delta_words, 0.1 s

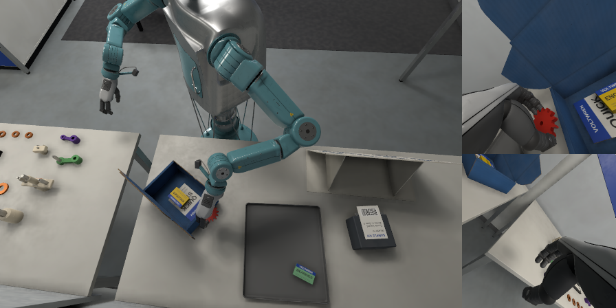R -552 834 659, -25 97 4, -32 -5 -95, 52, tips 15 13 124, 22 80 125, 4 80 126. L -121 859 193, 0 100 -2, 41 2 91, 48, tips 15 -11 124, 21 -73 125, 5 -75 126. Base. Camera 1791, -4 90 44, 100 5 0

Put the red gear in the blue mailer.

R right 0 close 1t500501500i500500500m500499500 L left 35 away 22 cw 9 close 15t501479497i500511498m500510498 B500500500
